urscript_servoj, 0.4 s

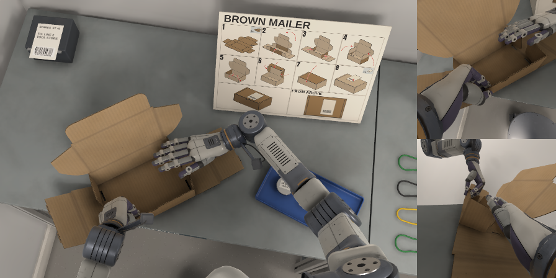R joints 24 15 -29 58 103 -76 -89, 477 -25 15, -19 61 -77, 10 79 60, 30, tips 56 104 75, 26 144 97, 4 153 102, -18 145 98, -40 124 83. L joints -7 27 -26 126 12 -77 49, 384 132 56, -14 -28 -95, -98 -10 17, 0, tips 15 -39 124, 22 -51 126, 4 -51 124, -13 -50 121, -26 -48 108. Torso joints 841. Camera 129 4 1245, 32 -9 -94, -29 -96 -1
servoj([0.4229, 0.2551, -0.5020, 1.0200, 1.7895, -1.3329, -1.5517]) # right
rq_move(177) # right
set_thumb([0.056, 0.104, 0.075]) # right
set_index([0.026, 0.144, 0.097]) # right
set_middle([0.004, 0.153, 0.102]) # right
set_ring([-0.018, 0.145, 0.098]) # right
set_little([-0.040, 0.124, 0.083]) # right
servoj([-0.1140, 0.4781, -0.4497, 2.1971, 0.2177, -1.3428, 0.8598]) # left
rq_move(255) # left
set_thumb([0.015, -0.039, 0.124]) # left
set_index([0.022, -0.051, 0.126]) # left
set_middle([0.004, -0.051, 0.124]) # left
set_ring([-0.013, -0.050, 0.121]) # left
set_little([-0.026, -0.048, 0.108]) # left
set_torso([0.841])

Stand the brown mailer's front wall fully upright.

servoj([0.3784, 0.2616, -0.5073, 1.0265, 1.8118, -1.2960, -1.7024]) # right
rq_move(175) # right
set_index([0.027, 0.143, 0.097]) # right
set_little([-0.040, 0.122, 0.087]) # right
servoj([-0.1097, 0.4773, -0.4496, 2.1946, 0.2219, -1.3473, 0.8589]) # left
set_thumb([0.020, -0.073, 0.105]) # left
set_index([0.018, -0.028, 0.114]) # left
set_middle([0.005, -0.047, 0.123]) # left
set_ring([-0.012, -0.048, 0.120]) # left
set_little([-0.026, -0.047, 0.109]) # left
